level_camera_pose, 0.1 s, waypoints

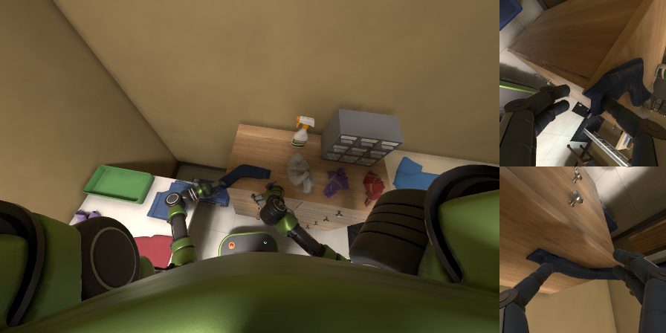R 62 776 264, -33 85 42, -75 3 -66, 80, tips 0 -49 146, 12 48 147, -12 48 147. L -160 857 308, 60 71 37, 60 -70 38, 41, tips 0 33 146, 12 -25 147, -12 -25 147. Base. Camera 1015, 0 89 46, 100 0 0
R516694316467585542425503434080t500500500i500500500m500500500 L460714327560571537560430538041t500500500i500500500m500500500 B500500500

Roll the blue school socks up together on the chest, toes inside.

L461713328559571537560430538034t500499500i500507500m500507500
